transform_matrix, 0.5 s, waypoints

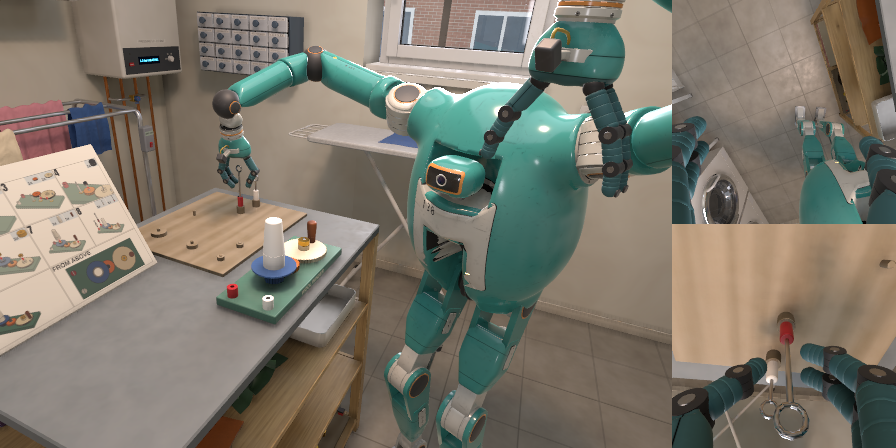R 320 -579 107, -20 -14 -97, 58 -82 0, 28, tips 0 -23 145, 12 22 147, -12 22 147. L 395 279 404, 0 0 -100, 0 -100 0, 126, tips 0 75 145, 12 -74 147, -12 -74 147. Base. Camera 899 482 540, -61 -67 -42, -76 65 5
right matrix: 0.791 0.579 -0.199 0.320 0.562 -0.815 -0.140 -0.579 -0.243 -0.001 -0.970 0.107; gripper: 0.028; thumb: 0.000 -0.023 0.145; index: 0.012 0.022 0.147; middle: -0.012 0.022 0.147
left matrix: 1.000 0.000 0.001 0.395 0.000 -1.000 -0.003 0.279 0.001 0.003 -1.000 0.404; gripper: 0.126; thumb: 0.000 0.075 0.145; index: 0.012 -0.074 0.147; middle: -0.012 -0.074 0.147
base: 0.000 0.000 0.000

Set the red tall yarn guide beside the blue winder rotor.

right matrix: 0.791 0.579 -0.198 0.322 0.562 -0.815 -0.140 -0.579 -0.243 0.000 -0.970 0.062; gripper: 0.026; thumb: 0.000 -0.022 0.145; index: 0.012 0.021 0.147; middle: -0.012 0.021 0.147
left matrix: 1.000 0.000 0.002 0.395 0.000 -1.000 -0.003 0.279 0.002 0.003 -1.000 0.405
